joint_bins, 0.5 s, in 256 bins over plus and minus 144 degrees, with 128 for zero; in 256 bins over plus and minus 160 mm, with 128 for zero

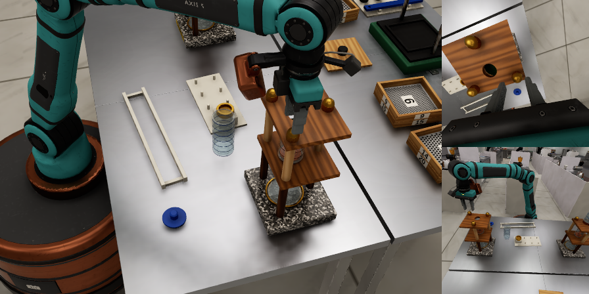R joints 67 17 67 0 96 140, 360 -700 348, 0 0 -100, -45 -89 0, 40. Base. Camera -143 -1150 1008, 39 54 -75, 81 -59 0

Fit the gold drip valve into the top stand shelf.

123 121 137 128 127 132 154 128 128 128
